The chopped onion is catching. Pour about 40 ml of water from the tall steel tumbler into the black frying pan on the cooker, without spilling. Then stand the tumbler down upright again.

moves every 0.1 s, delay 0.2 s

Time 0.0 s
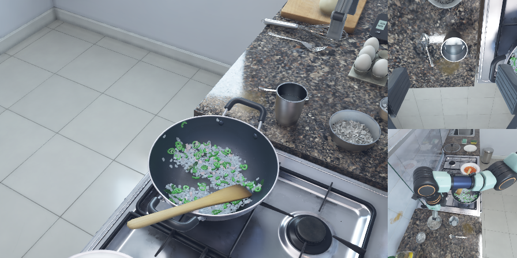C545 R576606423500600500449500414096e502568428

hold
R497505502499500499500
R492513505498500497500
R484525509497500494500
R478535512495500492500
R473542514494500491500
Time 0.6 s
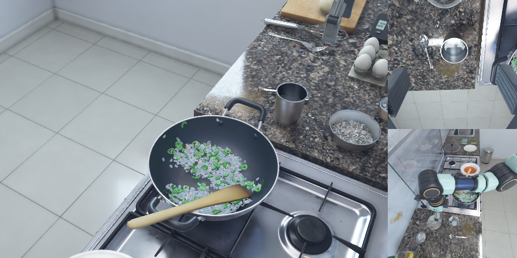C545 R574608424502600499449500414096e499570429

R473543515494500490500
R472544515495500489500
R474541514495500489500
R477535512495500491500
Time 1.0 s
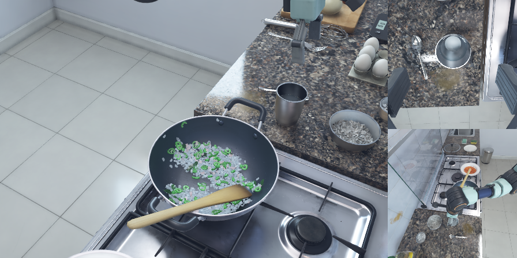C545 R562627430516598490449500414096e480582433

R484525509496500494500
R492514505498500496500
R496506502
hold
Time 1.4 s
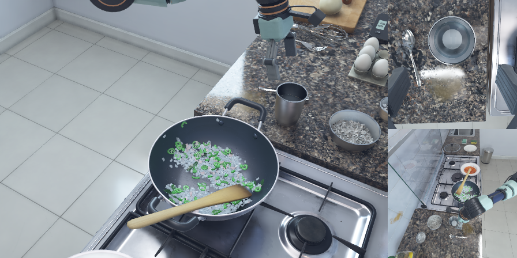C545 R554640435527595484448500414096e463587435

R500500500
hold
R502504499499500498500
R504509498497500495500
R506518497495500491500
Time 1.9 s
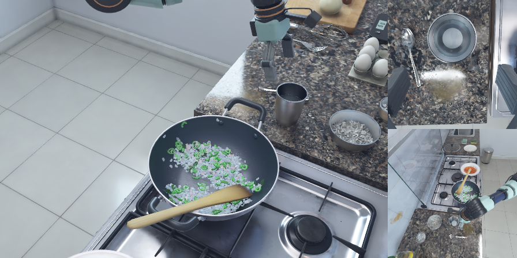C545 R553641435528594483448500414096e461588435

R509526495492500487500
R512532493491499485500
R512533493491499485500
R511532493492500485500
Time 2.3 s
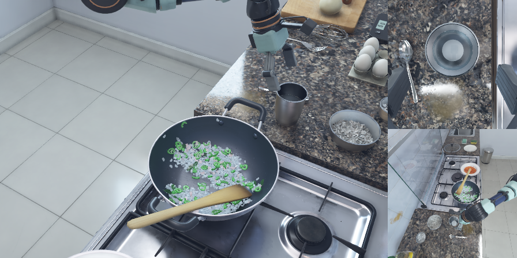C545 R556649434539589476448500415096e459588435

R509528495494499487500
R507520496495499491500
R505514498497500494500
R503508500498499496500
